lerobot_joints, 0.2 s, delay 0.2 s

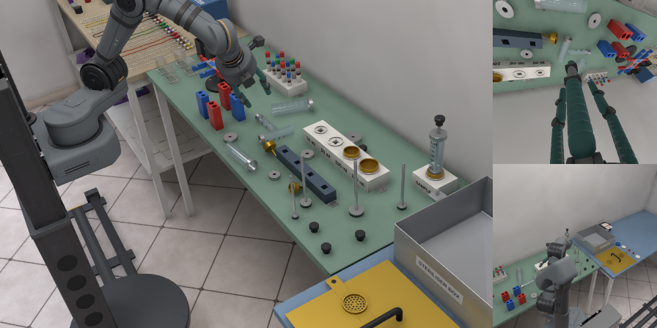R joints -29 79 29 95 17 72 37, 562 -120 223, 40 34 -85, -78 62 -12, 63. Torso joints 768. Base. Camera -47 -1431 1069, 31 74 -60, 87 -47 -13
{"j1.pos": -28.5, "j2.pos": 78.6, "j3.pos": 29.4, "j4.pos": 95.0, "j5.pos": 16.5, "j6.pos": 72.1, "j7.pos": 36.8, "grip.pos": 49, "t1.pos": 767.5, "forward.pos": 0.0, "left.pos": 0.0, "turn_left.pos": 0.0}

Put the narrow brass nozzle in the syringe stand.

{"j1.pos": -28.1, "j2.pos": 78.1, "j3.pos": 29.1, "j4.pos": 95.5, "j5.pos": 16.7, "j6.pos": 71.9, "j7.pos": 36.7, "grip.pos": 49, "t1.pos": 724.0, "forward.pos": 0.0, "left.pos": -0.2, "turn_left.pos": 0.0}
